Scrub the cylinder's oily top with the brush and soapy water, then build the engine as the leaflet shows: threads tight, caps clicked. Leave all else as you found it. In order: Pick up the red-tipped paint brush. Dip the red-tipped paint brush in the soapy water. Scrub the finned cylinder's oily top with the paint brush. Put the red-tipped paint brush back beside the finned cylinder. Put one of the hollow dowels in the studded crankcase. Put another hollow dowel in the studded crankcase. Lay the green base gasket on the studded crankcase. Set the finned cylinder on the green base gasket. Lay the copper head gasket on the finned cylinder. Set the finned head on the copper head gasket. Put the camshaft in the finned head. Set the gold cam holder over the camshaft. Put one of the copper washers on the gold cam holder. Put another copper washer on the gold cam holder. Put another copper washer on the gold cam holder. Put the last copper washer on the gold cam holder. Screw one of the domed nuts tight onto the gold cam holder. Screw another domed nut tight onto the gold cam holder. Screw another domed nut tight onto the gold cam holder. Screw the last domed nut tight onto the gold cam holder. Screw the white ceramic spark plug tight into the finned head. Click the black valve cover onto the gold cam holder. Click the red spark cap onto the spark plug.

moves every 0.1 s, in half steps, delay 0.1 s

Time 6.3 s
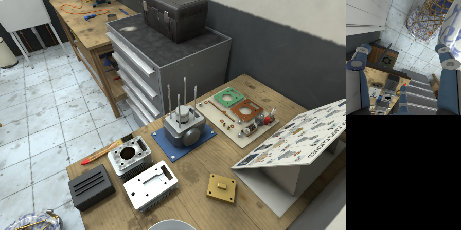C547 R363592254500600500455500589142t500418647i571541647m429541647e293493274

hold
hold
hold
hold
B501501500
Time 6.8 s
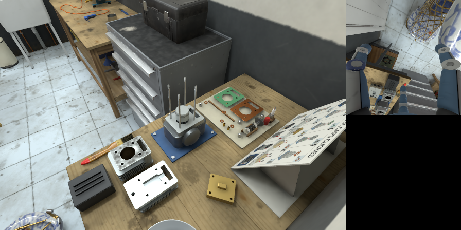C547 R363592254500600500455500589142t500418647i571541647m429541647e293492274

B506502501
B513504503
B519507505
B524509506
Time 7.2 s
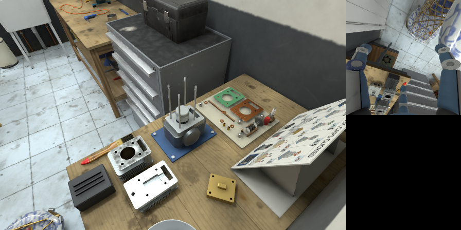C547 R366592257500600500454500589142t500418647i571541647m429541647e295492276

B530511507
B535513508
B539514510
B542515511
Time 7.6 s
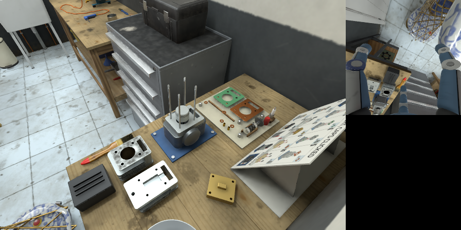C547 R377592273500600500452500588142t500418647i571541647m429541647e307492290

B544516511
B546517511
B547517511
B547517511
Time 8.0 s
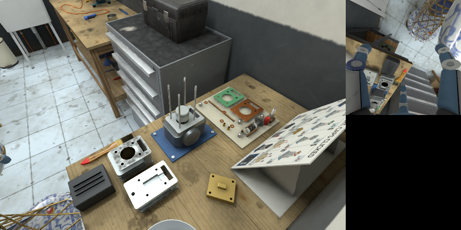C547 R390592289500600500449500586142t500418647i571541647m429541647e318492302

B545517511
B543516510
B540515509
B536513509
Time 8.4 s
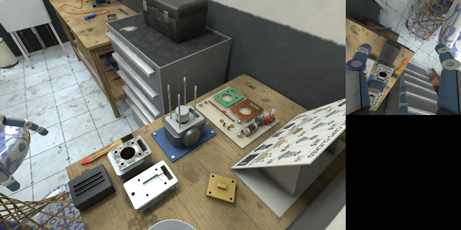C547 R403592309500600500446500584142t500418647i571541647m429541647e331492320

B532511508
B527510506
B521508505
B514505504
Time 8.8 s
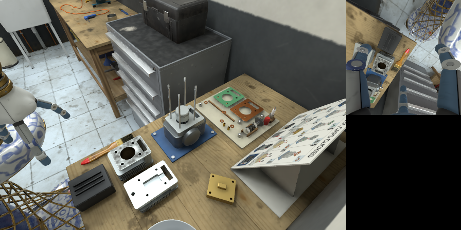C547 R412592322500600500444500583142t500418647i571541647m429541647e340492332

B508503502
hold
hold
hold
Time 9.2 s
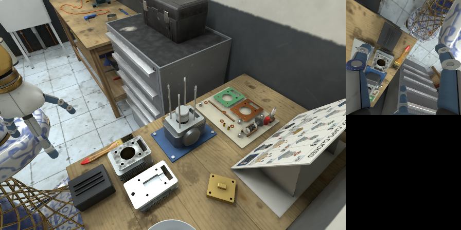C547 R414592325500600500444500583142t500418647i571541647m429541647e343492336

hold
hold
R515506506501528498500t500504500i496498500m504498500
R530514511501558498500t500510500i492495500m508495500
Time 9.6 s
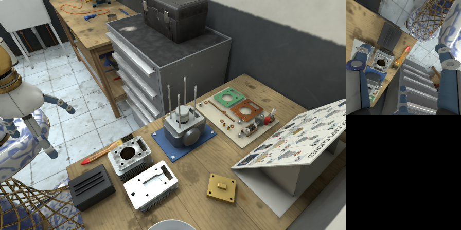C547 R415592325501600500451500587142t500419647i570540647m430540647e344492336

R535518515503568499500t500512500i490494500m510494500
R535518515503570497500t500510500i491495500m509495500
R533518515503570497500t500507500i491495500m509495500
R533518515503570497500t500505500i491495500m509495500
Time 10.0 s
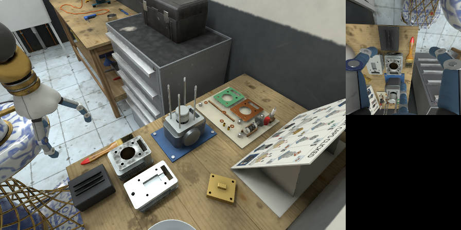C547 R422596328502600501496499600120t500432647i559534647m441534647e350492338

R532518517503570499500t500505500i491495500m509495500
R532516517504570500500t500506500i491495500m509495500
R531518518505570498500t500507500i491495500m509495500
R530518518505570498500t500508500i491494500m509495500
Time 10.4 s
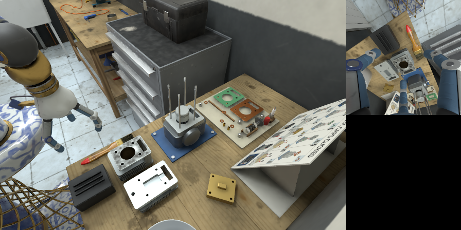C547 R429600332504600502547496588099t500439647i548528647m452528647e359494341

R528516517505568498500t500508500i491494500m510494500
R528518517505570498500t500508500i496498500m504498500
R527518519505570498500t500508500i496498500m504498500
R524518520506568500500t500508500
